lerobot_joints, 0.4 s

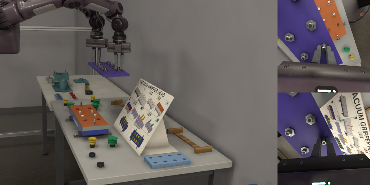R joints 112 21 -123 69 -74 28 71, 595 -186 347, 0 1 -100, 90 -43 0, 14. L joints 113 7 -116 77 -72 27 36, 532 20 348, 0 0 -100, -84 55 0, 14. Torso joints 931. Base. Camera 74 -1870 640, 34 91 -23, 94 -34 4
{"right_j1.pos": 112.2, "right_j2.pos": 21.4, "right_j3.pos": -122.8, "right_j4.pos": 68.8, "right_j5.pos": -74.4, "right_j6.pos": 28.0, "right_j7.pos": 70.5, "right_grip.pos": 12, "left_j1.pos": 113.2, "left_j2.pos": 7.1, "left_j3.pos": -116.3, "left_j4.pos": 77.4, "left_j5.pos": -72.0, "left_j6.pos": 27.3, "left_j7.pos": 36.3, "left_grip.pos": 12, "t1.pos": 930.9, "forward.pos": 0.0, "left.pos": 0.0, "turn_left.pos": 0.0}

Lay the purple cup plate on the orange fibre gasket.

{"right_j1.pos": 112.9, "right_j2.pos": 22.4, "right_j3.pos": -122.5, "right_j4.pos": 70.5, "right_j5.pos": -74.6, "right_j6.pos": 27.5, "right_j7.pos": 71.2, "right_grip.pos": 0, "left_j1.pos": 113.6, "left_j2.pos": 7.6, "left_j3.pos": -115.8, "left_j4.pos": 78.7, "left_j5.pos": -72.2, "left_j6.pos": 26.9, "left_j7.pos": 37.0, "left_grip.pos": 0, "t1.pos": 931.1, "forward.pos": -0.5, "left.pos": 0.7, "turn_left.pos": -0.2}
